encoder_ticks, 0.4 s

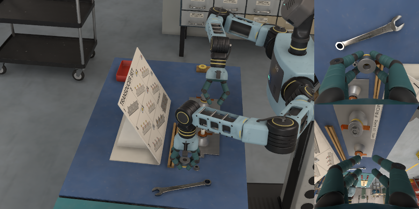R joints 97 31 -84 122 -83 67 93, 351 53 151, 5 47 -88, -100 3 -4, 24, tips 18 -20 131, 19 20 131, -19 20 131, -19 -20 131. L joints 115 65 -118 102 -81 83 28, 472 329 73, 0 0 -100, 99 -10 0, 12, tips 19 14 129, 19 -14 130, -19 -16 130, -19 16 130. Torso joints 592. Base. Camera 565 1517 1164, 1 -82 -58, -100 -2 2
3157,2406,1091,3437,1100,2809,3105,24,18,-20,131,19,20,131,-19,20,131,-19,-20,131,3360,2783,701,3204,1129,2990,2367,12,19,14,129,19,-14,130,-19,-16,130,-19,16,130,592,0,0,2048

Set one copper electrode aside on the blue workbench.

3131,2263,1067,3339,1017,2731,3206,24,18,-19,131,19,20,131,-19,20,131,-19,-20,131,3361,2783,701,3204,1129,2990,2367,0,19,10,128,19,-5,126,-19,-6,126,-19,5,126,592,0,0,2048
